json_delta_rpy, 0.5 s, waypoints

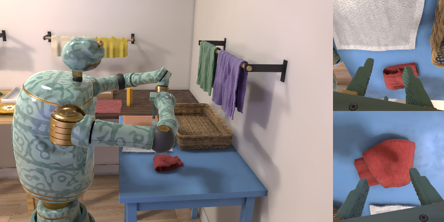R 472 30 105, 5 2 -100, -97 -22 -5, 66. L 471 252 162, -10 -33 -94, 95 -31 0, 47. Base. Camera 261 -1232 715, 15 93 -33, 99 -15 4

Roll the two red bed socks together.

{"right": {"position": {"x": -8.1, "y": -1.8, "z": 1.6}, "rotation": {"roll": 1.4, "pitch": -4.8, "yaw": -0.7}}, "left": {"position": {"x": 0.0, "y": -0.2, "z": 0.0}}, "base": {"forward": 0.0, "left": 0.1, "turn_left": 0.0}}
